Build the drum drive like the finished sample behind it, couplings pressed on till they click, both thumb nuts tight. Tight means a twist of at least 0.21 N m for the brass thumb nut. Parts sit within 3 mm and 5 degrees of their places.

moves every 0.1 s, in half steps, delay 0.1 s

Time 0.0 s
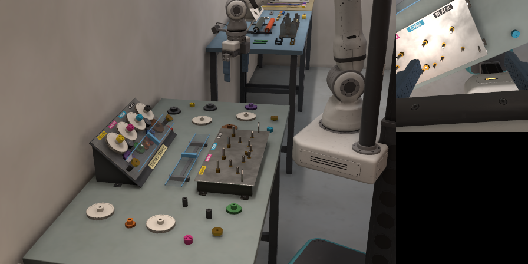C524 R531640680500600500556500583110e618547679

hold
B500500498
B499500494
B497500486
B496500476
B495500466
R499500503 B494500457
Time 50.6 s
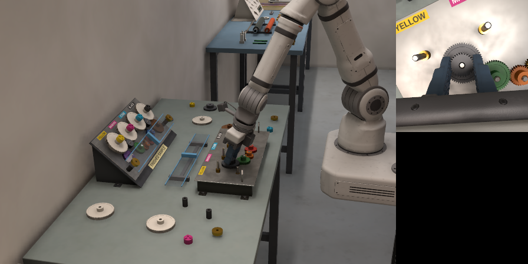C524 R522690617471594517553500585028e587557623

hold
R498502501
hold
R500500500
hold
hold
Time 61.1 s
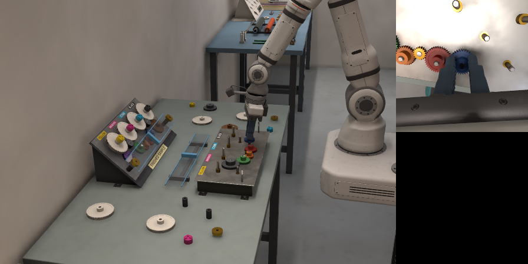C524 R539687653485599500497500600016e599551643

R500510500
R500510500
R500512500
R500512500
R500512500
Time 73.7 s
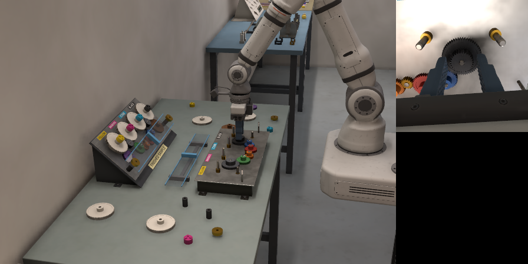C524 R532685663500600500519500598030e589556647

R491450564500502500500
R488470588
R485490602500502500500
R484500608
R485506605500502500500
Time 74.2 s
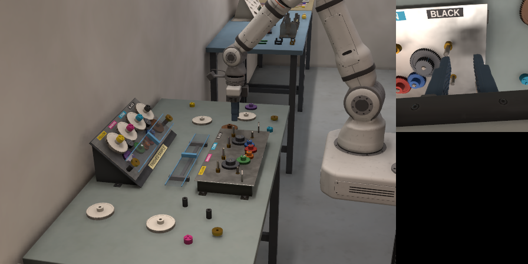C524 R528680688500600499520501598030e590557656

R485510605
R485518605501502502500
R485528602
R486542589503502501500
R488556574502502499500
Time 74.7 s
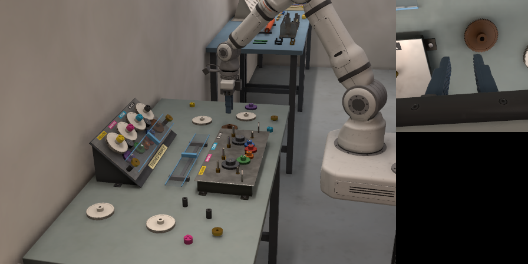C524 R524687714500600500522500598030e582566671

R492556549
R497544524501502502500
R499524506
hold
hold
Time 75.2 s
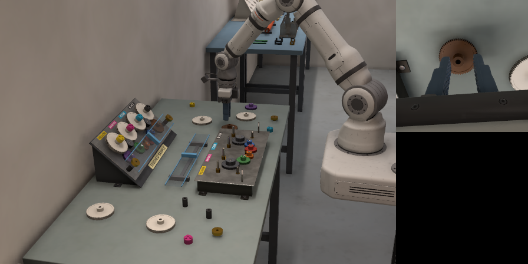C524 R523695718499600500523500597030e577572678

R500500500
hold
R503500498
R507498493
R509498489
R511500488
R509500492
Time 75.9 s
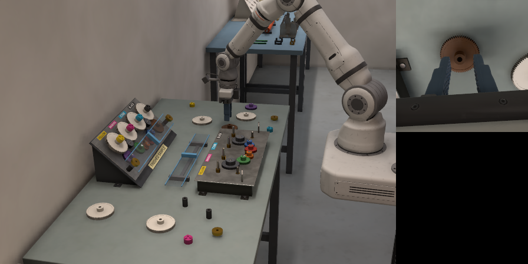C524 R525695717499600500523500597030e578571676

hold
hold
R500502500
R502508499
R502514499
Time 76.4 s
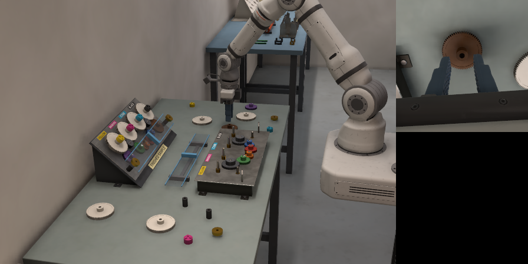C524 R525696716499600500523500597030e578571676

R500526500
R500534500
R500530500
R500520500
R500510500
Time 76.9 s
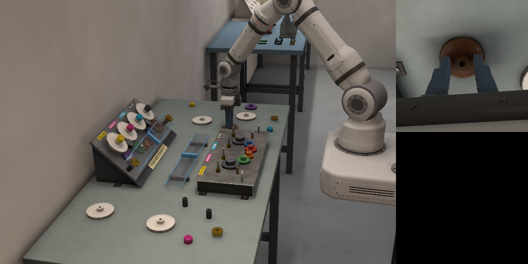C524 R525703716499600500523500597030e575574679

hold
hold
R502498499500500500471
hold
hold
hold
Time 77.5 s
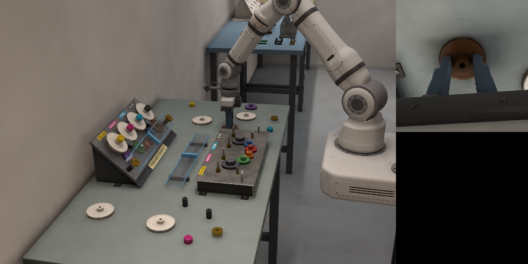C524 R525703716499600500523500597019e575574679

hold
hold
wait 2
R500488500
R500472500
R503446493
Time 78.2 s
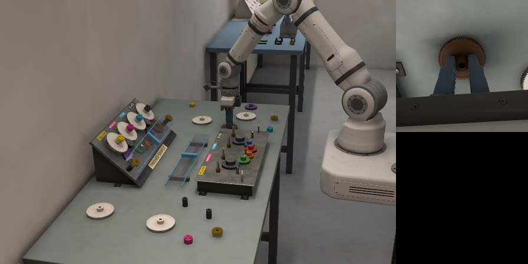C524 R525701716499600500523500597016e576573678

R508426483
R516420463
R522426444
R530440426499500498500
R534456416
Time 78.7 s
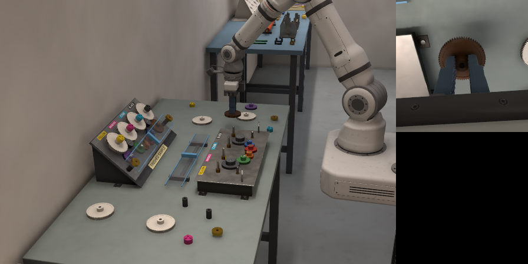C524 R530682705499600500523500597016e588561666

R535472410
R536482407
R536492405
R536498407
R533512417
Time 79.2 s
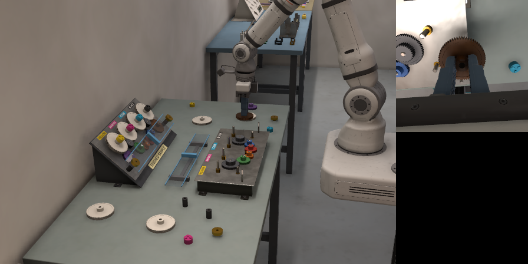C524 R541678678500600500523500597016e599553651

R527526430
R515532458499498498500
R506528484
R502518499
R500506500
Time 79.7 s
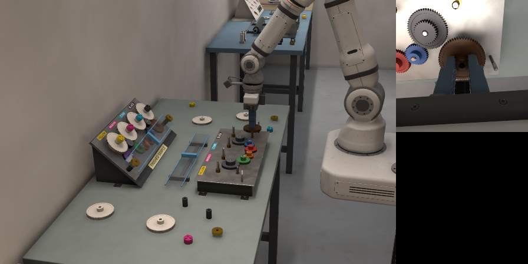C524 R544684670501600500522500598016e598553649

hold
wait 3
R500500500
R500502500
R500506500
R500510500
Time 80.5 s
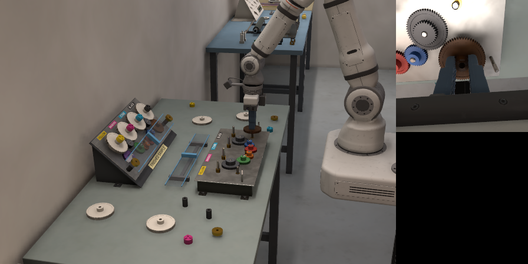C524 R544685670500600500522500598016e597553649

R500512500
R500512500
R500512500
R500510500
R500510500
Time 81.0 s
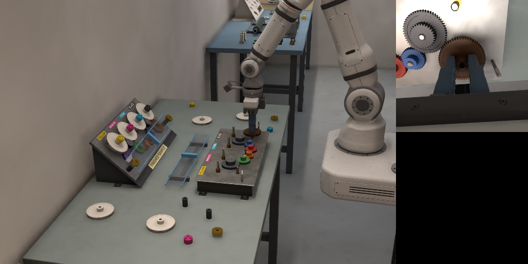C524 R544688670500600500522500598016e595554650

R500512500
R500512500
R500510500
R500510500
hold
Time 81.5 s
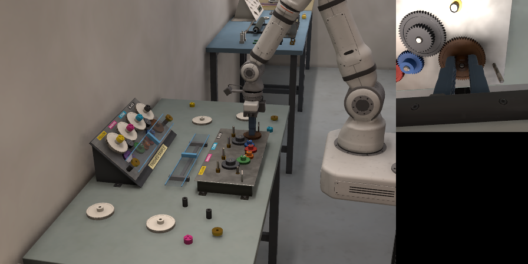C524 R544691670500600500522500598016e592555651

hold
R500500500501500502510
R500500500500500500509
R500500500500500500500
hold
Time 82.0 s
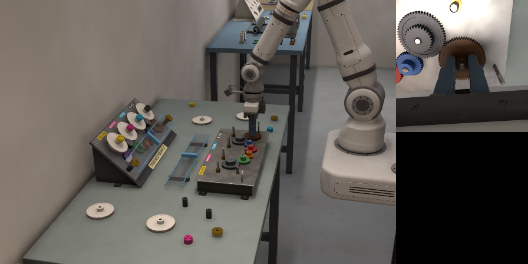C524 R544691670500600500522500598025e592555651

hold
R500490500
R500476500500500500505
R503456515
R504440538
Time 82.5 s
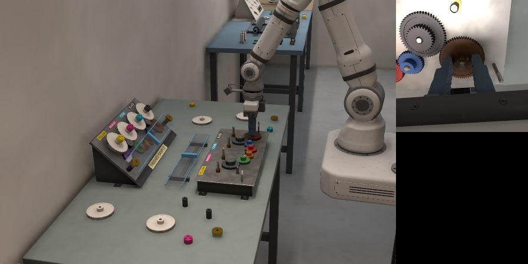C524 R544688671500600500522500598030e596553650

R505448571
R508474596
R508496611
R509502615
R510500614
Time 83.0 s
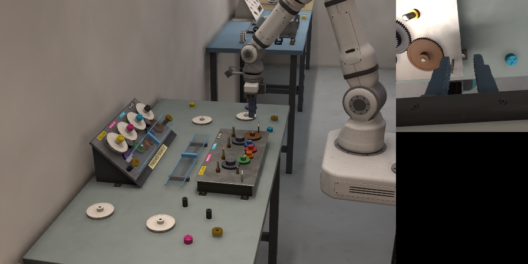C524 R545680693500600499522501597030e599554659

R509500615
R509502615
R509502615
R510502614
R510504614
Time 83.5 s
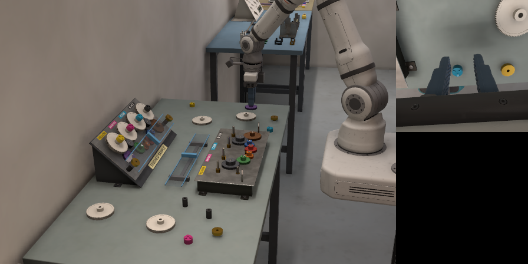C524 R547680723500600499522501598030e596560674

R510508614
R509512612500502500500
R509518612
R509524612
R508536604
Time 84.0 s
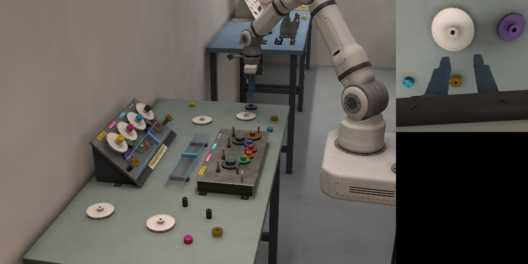C524 R550683754500600499523501597030e593573693

R506548590503500501500
R505552564
R503544532
R500526510
R499510503
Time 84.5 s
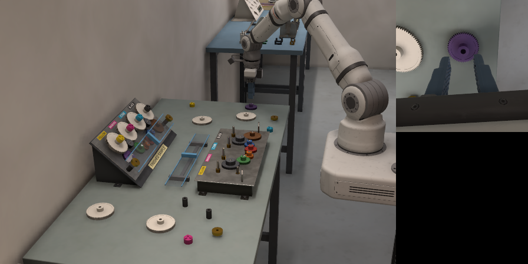C524 R551695771500600499523501597030e591584704

hold
hold
hold
hold
R499506498
R499514498
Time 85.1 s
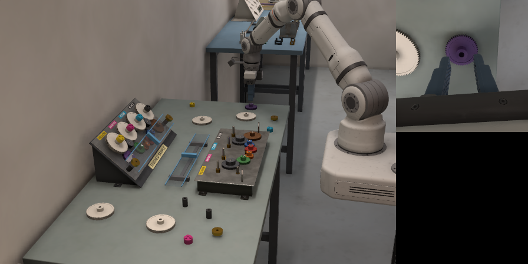C524 R551696771500600500523500597030e590584705

R499528498
R500534500
R500530500
R500520500
R500510500
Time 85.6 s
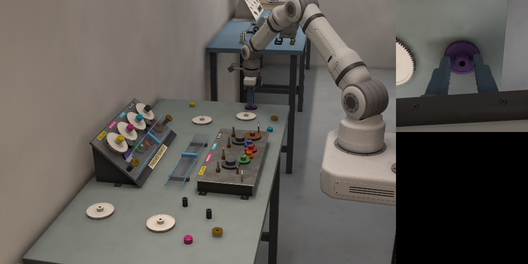C524 R551703771500600500523500597030e589588707

hold
hold
R500498500500500500470
hold
R500500500
hold
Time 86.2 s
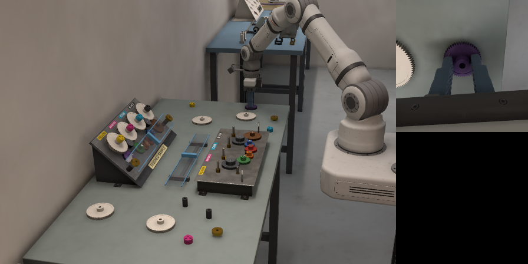C524 R551703771500600500523500597017e589588707

hold
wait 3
R502486499
R499468496
R498440482
R495422465
